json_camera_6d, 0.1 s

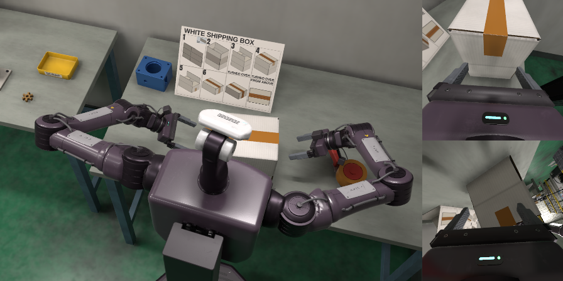R 315 26 1771, -82 18 54, -38 55 -75, 110. L -75 -12 1779, 85 36 39, -10 83 -55, 109. Base. Camera 1639, 3 -55 -84
{"right": {"position": [0.315, 0.026, 1.771], "rotation": [0.435, 0.817, 0.377, -0.375, 0.546, -0.749], "gripper": 0.110}, "left": {"position": [-0.075, -0.012, 1.779], "rotation": [0.520, -0.426, -0.741, -0.102, 0.830, -0.549], "gripper": 0.109}, "base": [0.000, 0.000, 0.000]}

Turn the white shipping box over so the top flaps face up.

{"right": {"position": [0.301, 0.025, 1.768], "rotation": [0.476, 0.647, 0.596, -0.205, 0.741, -0.640], "gripper": 0.110}, "left": {"position": [-0.075, -0.011, 1.778], "rotation": [0.520, -0.426, -0.741, -0.102, 0.830, -0.549], "gripper": 0.109}, "base": [0.000, 0.000, 0.000]}
